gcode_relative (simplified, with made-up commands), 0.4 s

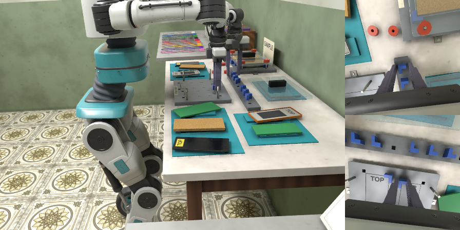R 417 -7 31, -1 0 -100, 1 -100 0, 23. L 520 184 30, 0 0 -100, 100 1 0, 38. Base. Camera 247 -1225 437, -2 92 -40, 100 0 -5

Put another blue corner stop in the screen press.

T1 G91 G1 X0.0 Y0.0 Z-0.5 A0.0 B0.2 C0.0 S38.5
T2 G91 G1 X0.0 Y0.0 Z0.0 A0.0 B0.0 C0.0 S19.5
